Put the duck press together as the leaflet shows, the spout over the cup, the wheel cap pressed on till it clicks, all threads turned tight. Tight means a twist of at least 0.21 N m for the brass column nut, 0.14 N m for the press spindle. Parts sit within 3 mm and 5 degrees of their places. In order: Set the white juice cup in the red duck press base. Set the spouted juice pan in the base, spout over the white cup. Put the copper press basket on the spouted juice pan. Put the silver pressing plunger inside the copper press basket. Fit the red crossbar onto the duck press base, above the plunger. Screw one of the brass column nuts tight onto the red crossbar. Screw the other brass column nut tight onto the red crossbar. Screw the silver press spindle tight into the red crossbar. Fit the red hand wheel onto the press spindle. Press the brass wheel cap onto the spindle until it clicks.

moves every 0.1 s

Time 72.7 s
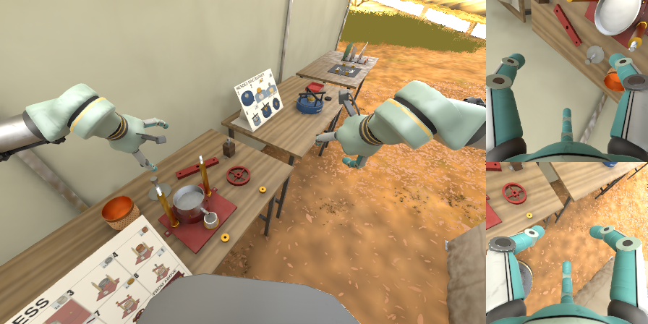C544 R562577346505574567599502489080t500452647i541524647m459524647e624541281 L424589359495580560534558426138t500577647i566462647m433462647e368549286 E506544

L445541492489491499500
L446541491489491499500
L446541491489490499500
L446541491489490499500
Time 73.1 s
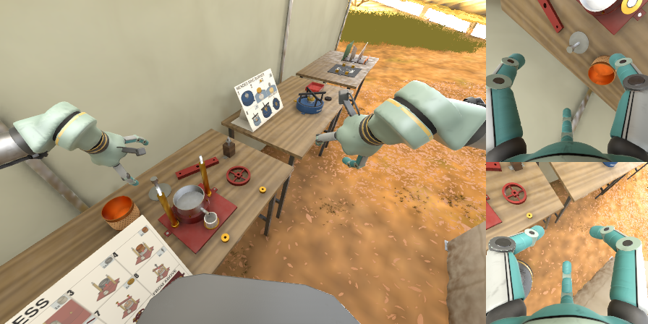C544 R562577346506574567599502489080t500452647i541524647m459524647e624541281 L405603356491587548543547423138t500577647i566462647m433462647e363553276 E506544

L447541492489490499500
L448542492489490499500
L451546493488490498500
L456550493486490496500
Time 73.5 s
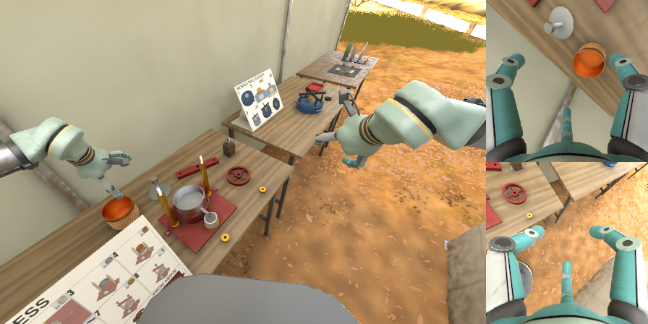C544 R562577346506574567599502489080t500452647i541524647m459524647e624541281 L386619354487593534553536423138t500577647i566462647m433462647e361555272 E506544

L464555495484490494500
L472558496483490493500
L482556498483491492500
L490551499484493491500
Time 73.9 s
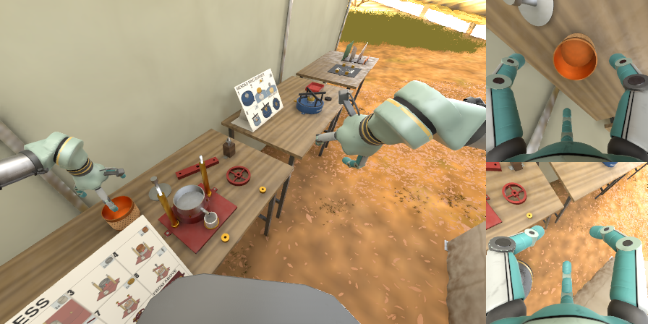C544 R562577346506574567599502489080t500452647i541524647m459524647e624541281 L375639352492599514564515425138t500577647i566462647m433462647e364561278 E506544

L496539500488495492500
L499528499491496494500
L501514499
L501505498
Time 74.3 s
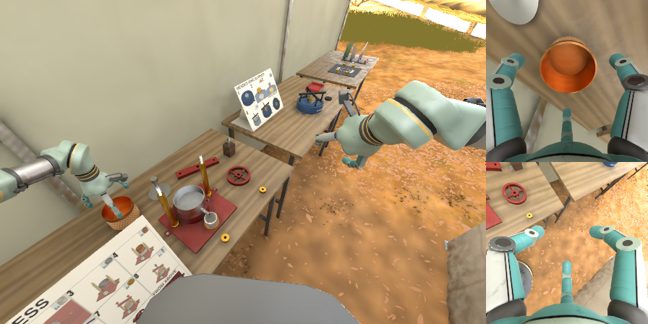C544 R562577346506574567599502489080t500452647i541524647m459524647e624541280 L374651352500600501568500427138t500577647i566462647m433462647e369567285 E506544

hold
hold
hold
hold
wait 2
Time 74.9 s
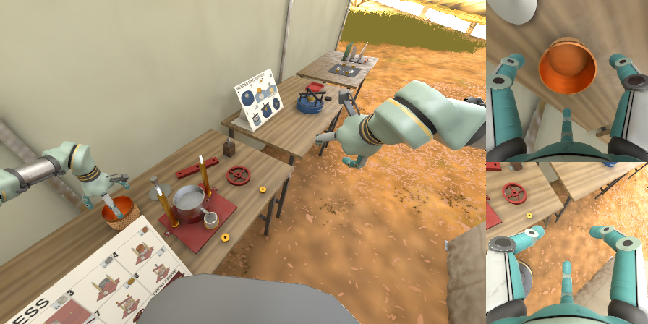C544 R562577346506574567599502489080t500452647i541524647m459524647e624541280 L374651352500600501569500427138t500577647i566462647m433462647e370567285 E506544

hold
L502497499
hold
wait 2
L501505499
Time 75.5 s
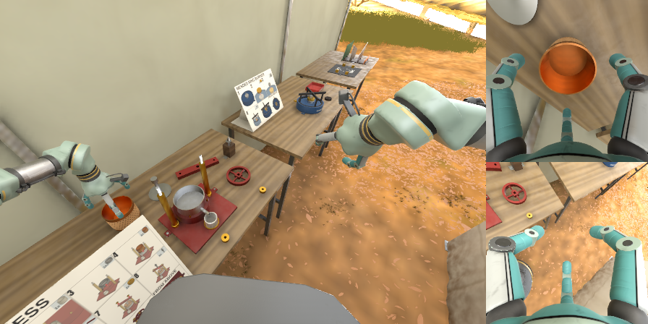C544 R562577346506574567599502489080t500452647i541524647m459524647e624541281 L375651352500600501569500427138t500577647i566462647m433462647e370567285 E506544

L502512499499500500500
L502520498
L502523498
L501523498
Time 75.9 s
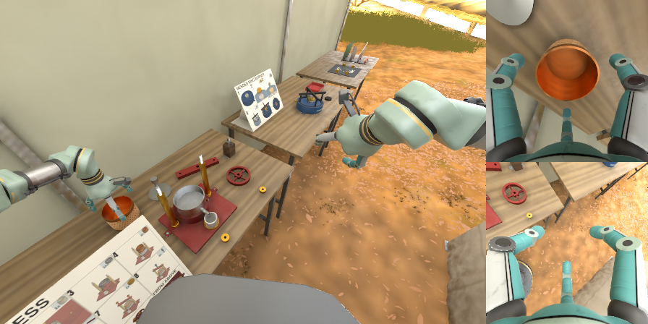C544 R562577346506574567599502489080t500452647i541524647m459524647e624541281 L375657352500600499568500427138t500577647i566462647m433462647e371570287 E506544

L501520499
L501512499
hold
hold
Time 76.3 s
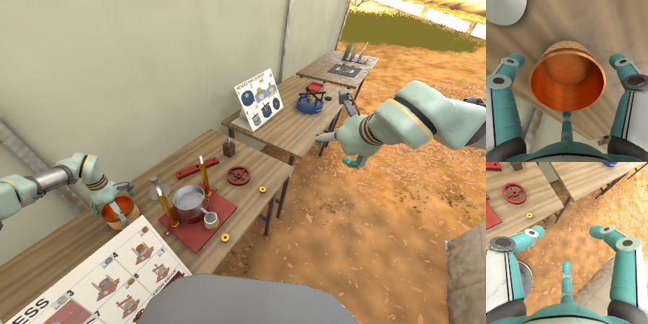C544 R562577346506574567599502489080t500452647i541524647m459524647e624541280 L375663352500600500569500427138t500577647i566462647m433462647e373573288 E506544

Lt500495500i497502500m503502500
Lt500488500i490506500m510506500
Lt500488500
Lt500492500i491505500m509505500
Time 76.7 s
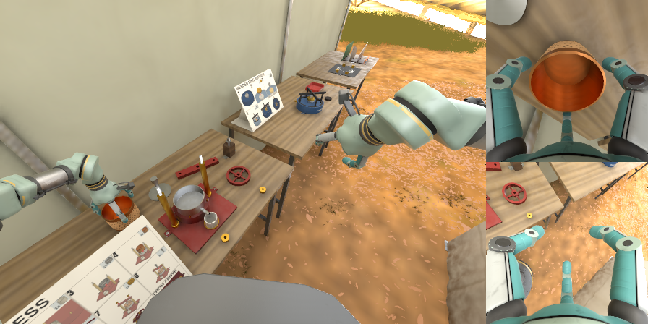C544 R562577346506574567599502489080t500452647i541524647m459524647e624541281 L375663352500600500569500427116t500566647i557467647m443467647e373573288 E506544

Lt500495500i491505500m509505500
Lt500496500i492505500m508505500
Li497502500m498499500
Lt500495501i487507500m513507500
Lt500483501i472516498m529516498
